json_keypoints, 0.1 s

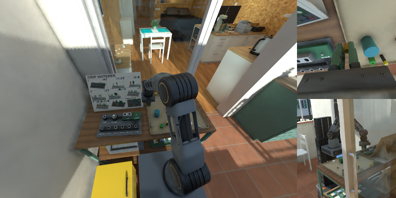R 516 97 102, 1 -1 -100, -5 -100 1, 12. Base. Head -7 47. Camera 19 157 693, 68 -8 -73, -12 -99 0
{"arm": {"points": [515.3, 97.6, 221.8, 517.2, 112.7, 101.7, 515.6, 80.7, 101.9]}, "base": [0.0, 0.0, 0.000], "head": [-0.123, 0.819]}

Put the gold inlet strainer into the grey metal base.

{"arm": {"points": [510.3, 167.3, 223.6, 511.7, 177.2, 103.6, 510.7, 157.0, 103.6]}, "base": [-0.1, 0.0, 0.000]}
